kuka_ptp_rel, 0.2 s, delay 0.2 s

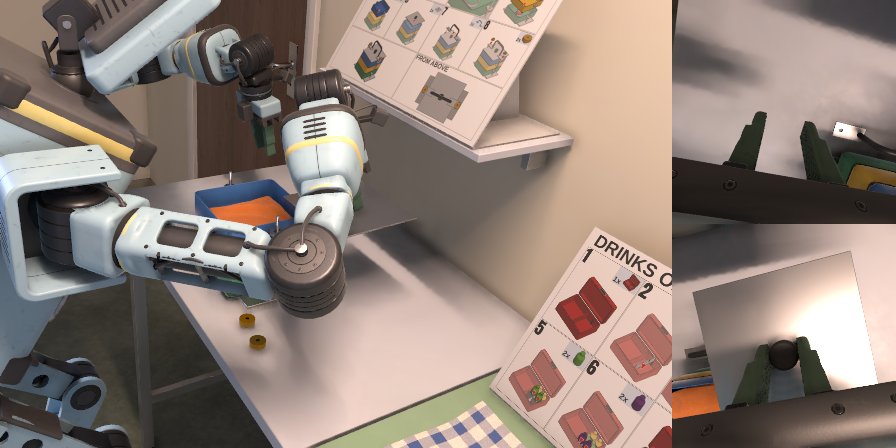R joints 122 54 -60 115 82 -105 54, 522 -275 209, 38 1 -93, 3 -100 0, 27. L joints 129 26 -78 96 -94 100 70, 555 104 156, 19 1 -98, 3 -100 0, 36. Torso joints 314. Base. Camera -88 -1098 711, 51 72 -48, 84 -54 9

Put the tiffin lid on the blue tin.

R: PTP_REL {A1 6.19, A2 -4.49, A3 -5.37, A4 4.52, A5 3.95, A6 1.32, A7 11.27}
R: GRIP(0.0)
L: PTP_REL {A1 0.09, A2 0.01, A3 0.03, A4 -0.02, A5 0.06, A6 0.04, A7 -0.02}
